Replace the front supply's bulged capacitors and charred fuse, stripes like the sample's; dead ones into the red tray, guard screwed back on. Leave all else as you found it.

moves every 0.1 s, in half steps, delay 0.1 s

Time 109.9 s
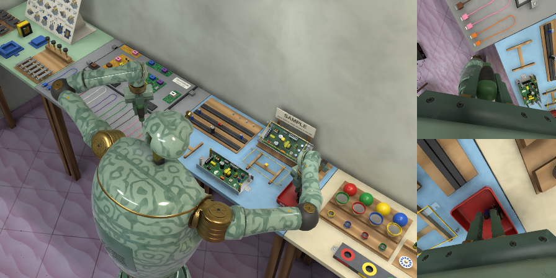C549 R601896525500600500550500413017e585828455 L437840586500600500598500521029e367802577

hold
hold
R498480498
R494458500500498500500
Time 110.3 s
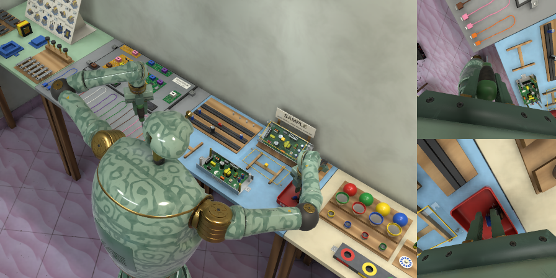C549 R601895525500600500550500413016e585828455 L437840586500600500598500521029e367802577

R472444506500494500500
R447444514500492500500
R425464519500488500500
R408486525500486500500
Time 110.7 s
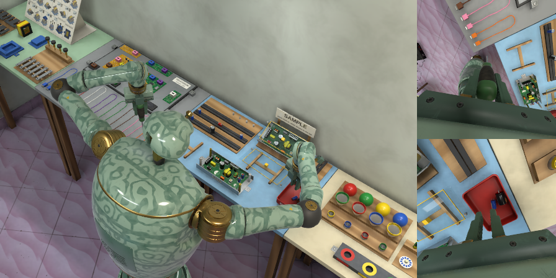C549 R593884527501600500554500416016e586823455 L437840586500600500598500521029e367802577

R402498527500484502500
R404500525500484502500e488512535
R402500525498484500500e485514541
R400500527500484500500
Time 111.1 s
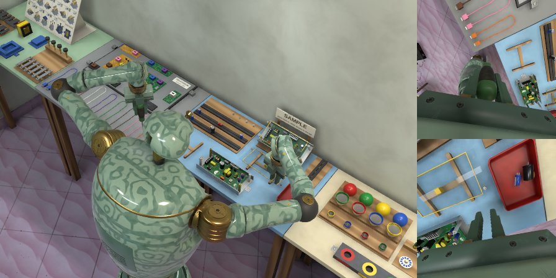C549 R572884533500600500564500423016e585823461 L437840586500600500598500521029e367802577

R402500527500484500500
R404500525500484502500
R408504525500484502500
R417512522500486500500
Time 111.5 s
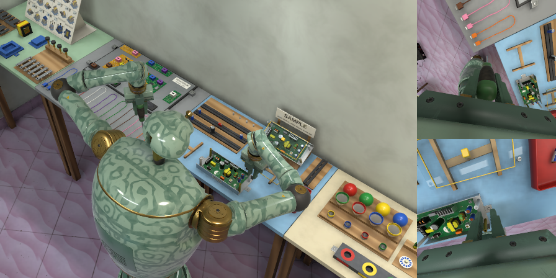C549 R550884539500600500573500432016e580825472 L437840586500600500598500521029e367802577

R445526514500492500500
R476534506500496502500
R492522501
R498506500
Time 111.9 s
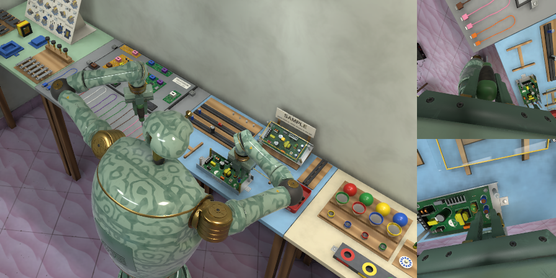C549 R540889542500600499577500436016e576828480 L437840586500600500598500521029e367802577

hold
hold
R502510498
R502524498
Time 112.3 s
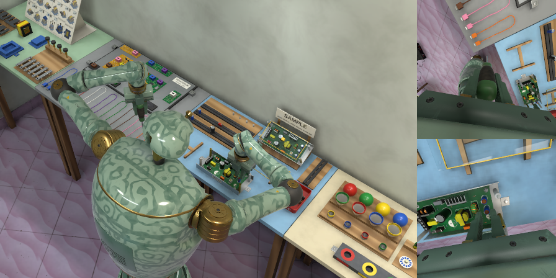C549 R540890542500600500577500436016e575829480 L437840586500600500598500521029e367802577

R500526500e496522498
R500520500e496520498
R500512498
hold
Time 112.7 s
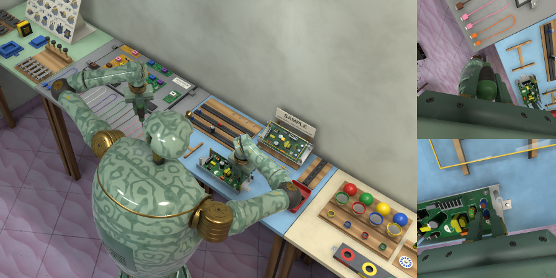C549 R540895542499600500577500436016e575833479 L437840586500600500598500521029e367802577

hold
R500498500500500500483
hold
hold
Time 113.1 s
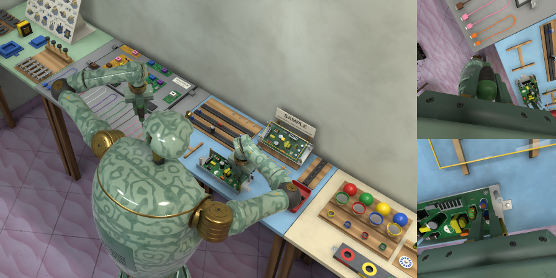C549 R540896542499600500577500436012e575833479 L437840586500600500598500521029e367802577

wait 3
R500488498
R500476498
R500456500
R504442498500502498500
